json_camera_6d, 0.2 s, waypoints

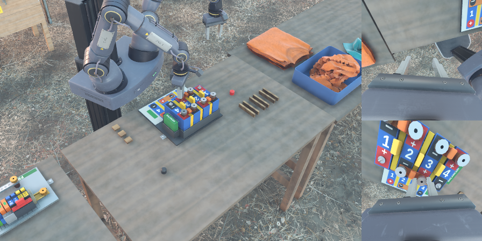R 1 -121 1587, 1 69 72, -31 69 -66, 24. L 167 -433 1797, 0 69 72, -93 26 -25, 58. Base. Camera 1213, 0 -69 -72
{"right": {"position": [0.001, -0.121, 1.587], "rotation": [0.952, 0.216, -0.218, -0.307, 0.688, -0.658], "gripper": 0.024}, "left": {"position": [0.167, -0.433, 1.797], "rotation": [0.360, 0.674, -0.645, -0.933, 0.260, -0.250], "gripper": 0.058}, "base": [0.000, 0.000, 0.000]}

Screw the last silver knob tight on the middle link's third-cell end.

{"right": {"position": [0.000, -0.121, 1.586], "rotation": [0.690, 0.520, -0.503, -0.724, 0.503, -0.472], "gripper": 0.000}, "left": {"position": [0.166, -0.433, 1.797], "rotation": [0.360, 0.674, -0.645, -0.933, 0.260, -0.249], "gripper": 0.058}, "base": [0.000, 0.000, 0.000]}
